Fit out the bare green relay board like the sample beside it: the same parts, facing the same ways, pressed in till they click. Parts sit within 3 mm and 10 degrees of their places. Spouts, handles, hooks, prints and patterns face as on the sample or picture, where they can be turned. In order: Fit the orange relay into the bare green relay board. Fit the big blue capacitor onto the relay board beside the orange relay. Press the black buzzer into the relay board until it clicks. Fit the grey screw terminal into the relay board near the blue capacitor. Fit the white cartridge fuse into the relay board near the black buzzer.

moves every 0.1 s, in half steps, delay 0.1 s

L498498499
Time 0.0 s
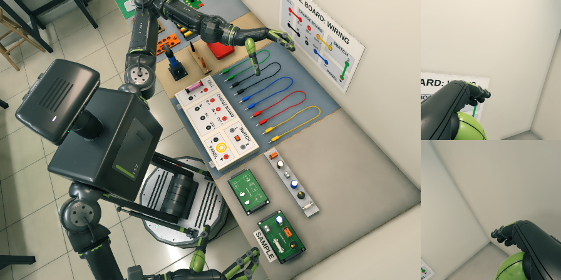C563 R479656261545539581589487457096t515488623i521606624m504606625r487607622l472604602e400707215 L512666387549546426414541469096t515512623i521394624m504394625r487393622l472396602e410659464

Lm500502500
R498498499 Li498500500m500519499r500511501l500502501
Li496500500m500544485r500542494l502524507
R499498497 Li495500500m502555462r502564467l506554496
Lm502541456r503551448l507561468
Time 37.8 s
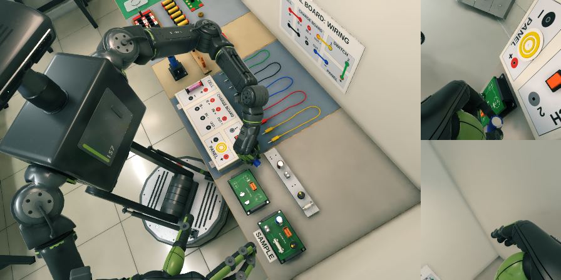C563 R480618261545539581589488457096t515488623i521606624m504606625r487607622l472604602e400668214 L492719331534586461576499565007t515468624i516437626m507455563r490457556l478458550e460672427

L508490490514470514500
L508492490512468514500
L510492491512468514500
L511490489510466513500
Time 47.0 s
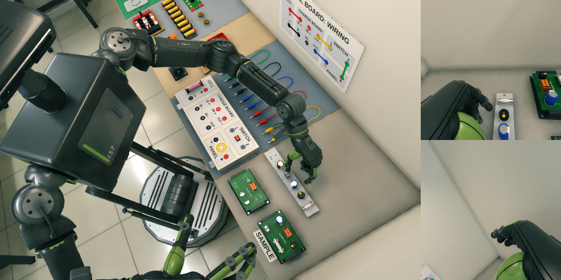C563 R480618261545539581589488457096t515488623i521606624m504606625r487607622l472604602e400668214 L526715314469587463424501565033t515486624i515420625m506456574r490460566l479461559e471673405

L502496490508534490500
L499500491508534490500
L498504495508534490500
L497504497506534490500
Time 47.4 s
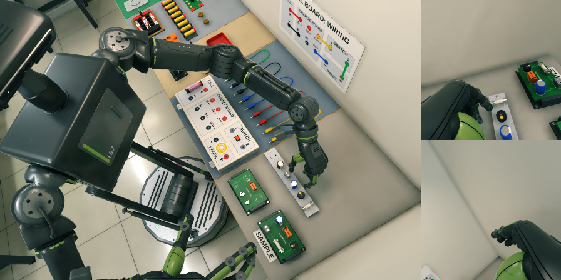C563 R480618261545539581589488457096t515488623i521606624m504606625r487607622l472604602e400668214 L526715312467592477443500582033t515486624i515420625m506456574r490460566l479461559e475670396

L496504498506526492500
L496502500504516495500
L497500501502508496500
hold
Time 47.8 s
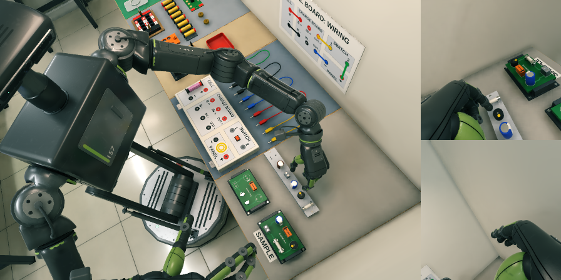C563 R480618261545538581589488457096t515488623i521606624m504606625r487607622l472604602e400668214 L526716312469594486458500591033t515486624i515420625m506456574r490460566l479461559e477668390

hold
L496510500t500495500i500505500
L490524498499498502500
L488530497t500495500i500505500e495508496
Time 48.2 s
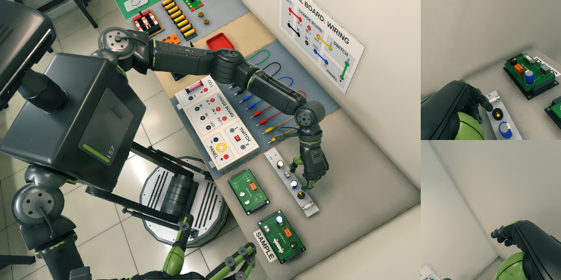C563 R480618261545539581589488457096t515488623i521606624m504606625r487607622l472604602e400668214 L526718311469594486459500591030t515484624i515423626m506456574r490460566l479461559e476668390

L490530498t500496500i500505500
L492524499t500496500i500505500
L490520498t500496500i500505500
L493512501t500496500i500505500
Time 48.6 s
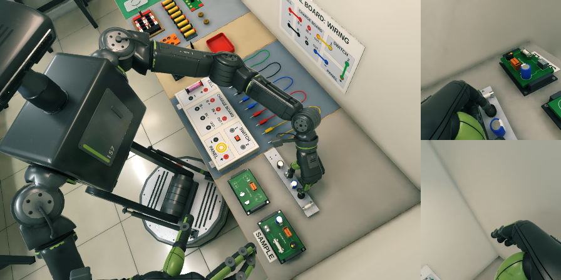C563 R480618261545539581589488457096t515488623i521606624m504606625r487607622l472604602e400668214 L524724310469594485458500591022t515479624i515428626m506457574r490460566l479461559e475671389

L497506503t500496500i500505500
L497502501t500496500i500506500
Lt500495500i500506500
Lt500495500i500506500
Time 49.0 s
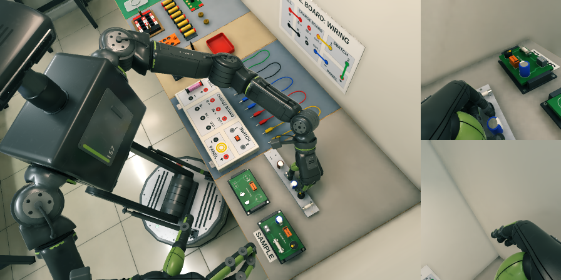C563 R480618261545539581589488457096t515488623i521606624m504606625r487607622l472604602e400668214 L523726310469594485458500591014t515475625i516434626m506457574r490460566l479461559e475672389

Lt500495500i500506500
Lt500498500
Lt500494499i501507498
Lt501489497i502512496m500500497r500500497l501500498
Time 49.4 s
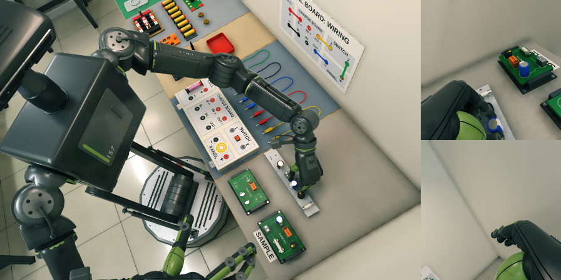C563 R480618261545538581589488457096t515488623i521606624m504606625r487607622l472604602e400668214 L523726310469594485458500591010t515472625i515438626m506457574r490460566l479461559e475672389

L498494504t501484495i502515494
L498488504t501484495m500500497r500500497l501500497
L499482502t501482494i502517494m500500497r500500497l501500497
L499480502500498500500i503517494m500500497
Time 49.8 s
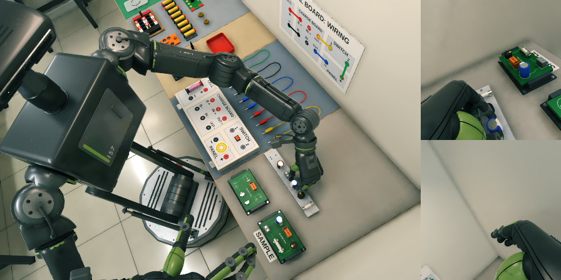C563 R480618261545538581589488457096t515488623i521606624m504606625r487607622l472604602e400668214 L523725310469594485458500591008t515471624i515440625m506456571r490460563l479461557e475672389

L495480502500490500500t502482495m500500497r500500497l500500498
L491482505500482500500i503519494m500500497r500500497l500500498
L486484507498472499500m500500497l500500498
L484486508499464497500m500500497r500499497l500499498
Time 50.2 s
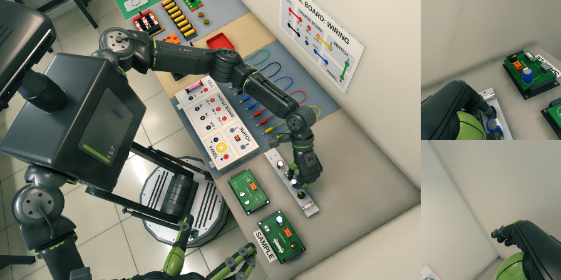C563 R480618261545538581589488457096t515488623i521606624m504606625r487607622l472604602e400668214 L522721310470594483449500586008t515470624i515440626m506456567r490460559l479461554e475671393

L476488510498462499500t502481494i503518493m500500497l500499498
L473486508498462499500
L468488508498462499500
L461488510498462499500m500499499r500498499l500499499
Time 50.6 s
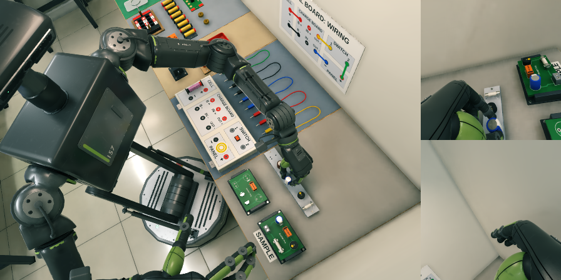C563 R480618261545539581589488457096t515488623i521606624m504606625r487607622l472604602e400668214 L518719312478594474427501568008t515471624i515440626m506456564r490459557l479460552e472673404

L459490511500462500500
L459488511500462500500
L454488511498462499500
L452490512498460499500
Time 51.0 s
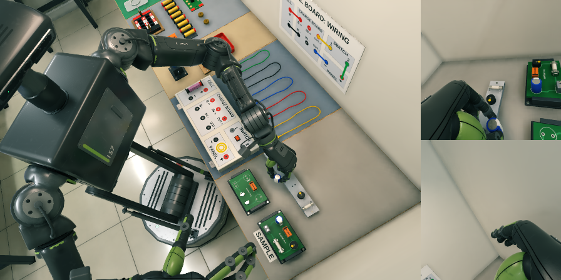C563 R480618261545539581589488457096t515488623i521606624m504606625r487607622l472604602e400668214 L509717313486594469411502545008t515471624i515440626m506455563r490458556l478459551e467677411

L452492512500460500500e478526500
L452494512500462500500e482526492
L452496510501462498500e480530485
L455496509499462497500
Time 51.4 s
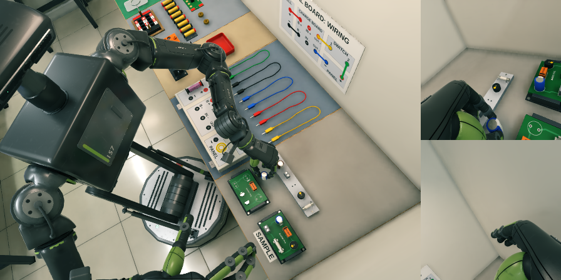C563 R480618261545539581589488457096t515488623i521606624m504606625r487607622l472604602e400668214 L499716316497594466401502516008t515471624i515440626m506455563r490458556l478459551e461683411

L459496511498462499500
L459500509500462500500
L465502507503462499500
L467504506503462499500
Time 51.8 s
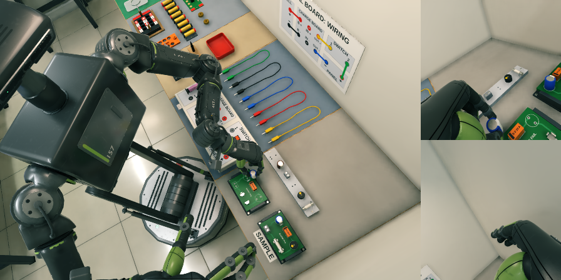C563 R480618261545539581589488457096t515488623i521606624m504606625r487607622l472604602e400668214 L490715318508594466401503487008t515471624i515440626m506455563r490458556l478459551e456690406

L472504505500462500500e485524457
L477506503500464500500
L483508504501470498500
L488510504501478498500
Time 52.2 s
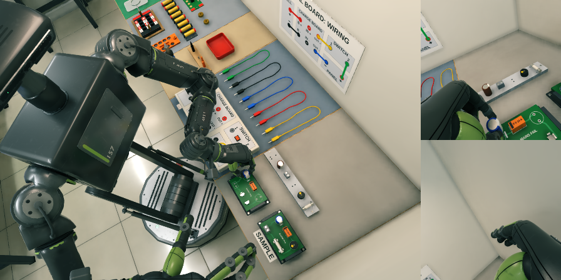C563 R480618261545538581589488457096t515488623i521606624m504606625r487607622l472604602e400668214 L485717319517594470409504460008t515471624i515440626m506455563r490458556l478459551e452696396

L492510503
L497508503502496501500
L499504502
hold
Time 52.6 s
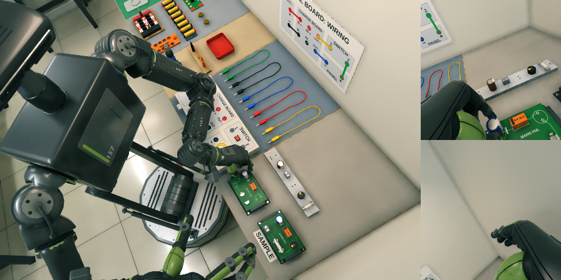C563 R480618261545539581589488457096t515488623i521606624m504606625r487607622l472604602e400668214 L484719319520594473412505452008t515471624i515440626m506455563r490458556l478459551e450698393

hold
L499502502497500501500
L501508503
L501510503498500499500
L499506502498500499500
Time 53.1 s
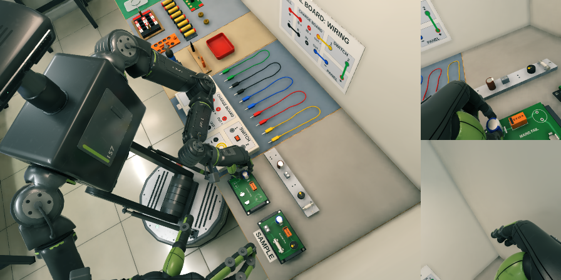C563 R480618261545538581589488457096t515488623i521606624m504606625r487607622l472604602e400668214 L484720319519594472412504452008t515471624i515440626m506455563r490458556l478459551e449698393

hold
L499500502
hold
hold
L498498504500498500500
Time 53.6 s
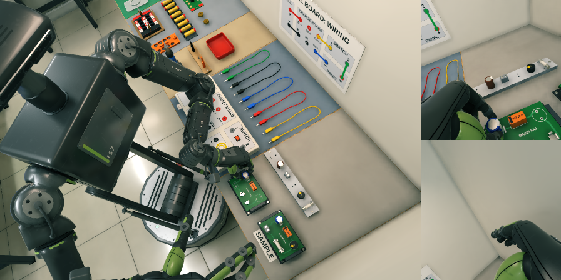C563 R480618261545538581589488457096t515488623i521606624m504606625r487607622l472604602e400668214 L485722319519594471412503452008t515471624i515440626m506455563r490458556l478459551e449699394

L498500504
L499502502500498500500
L499504502
L499506502
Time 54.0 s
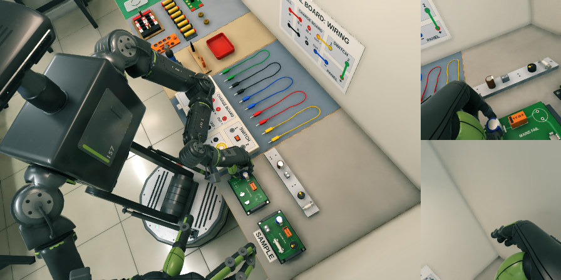C563 R480618261545538581589488457096t515488623i521606624m504606625r487607622l472604602e400668214 L485722319520594471413503451008t515471624i515440626m506455563r490458556l478459551e449699393

L498506504
hold
hold
hold
